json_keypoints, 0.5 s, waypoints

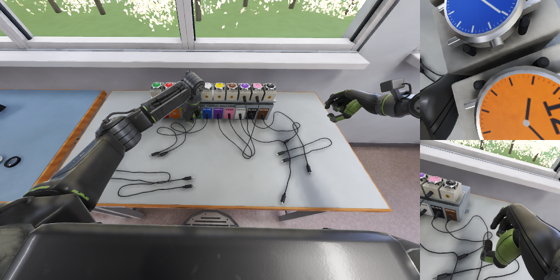R 468 -413 192, 15 41 -90, 98 -17 8, 13, tips 17 27 106, 17 67 108, 6 43 74, -10 40 66, -21 39 60. L 589 75 33, 24 -45 -86, 15 -86 49, 0, tips 15 -37 105, 18 -58 107, 6 -45 62, -10 -43 56, -22 -42 51. Base. Head 1 56. Camera 90 -1 557, 57 1 -82, 2 -100 0
{"right": {"points": [450.8, -461.9, 300.3, 451.9, -410.5, 190.6, 484.6, -416.0, 193.4], "thumb": [16.8, 26.9, 106.1], "index": [17.3, 66.9, 107.7], "middle": [6.1, 43.5, 74.2], "ring": [-10.0, 40.0, 65.9], "little": [-21.0, 39.0, 59.6]}, "left": {"points": [560.8, 128.8, 136.6, 590.6, 66.5, 37.9, 587.7, 83.7, 28.2], "thumb": [14.5, -37.4, 105.0], "index": [18.4, -57.7, 107.4], "middle": [6.4, -45.5, 62.4], "ring": [-10.0, -43.4, 55.6], "little": [-22.0, -42.1, 50.9]}, "base": [0.0, 0.0, 0.000], "head": [0.021, 0.970]}

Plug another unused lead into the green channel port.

{"right": {"points": [451.6, -462.0, 299.9, 452.6, -410.6, 190.2, 485.4, -416.1, 192.9], "thumb": [16.9, 26.9, 106.1], "index": [17.3, 67.2, 107.7], "middle": [6.6, 43.6, 74.0], "ring": [-10.1, 40.1, 65.6], "little": [-21.2, 39.1, 59.3]}, "left": {"points": [568.7, 126.3, 138.4, 598.9, 65.7, 38.8, 594.3, 83.0, 29.0], "thumb": [20.8, -60.0, 89.2], "index": [24.1, -34.2, 89.8], "middle": [6.4, -45.5, 62.5], "ring": [-10.1, -43.6, 55.4], "little": [-21.6, -42.1, 50.9]}, "base": [0.1, 0.0, 0.000]}
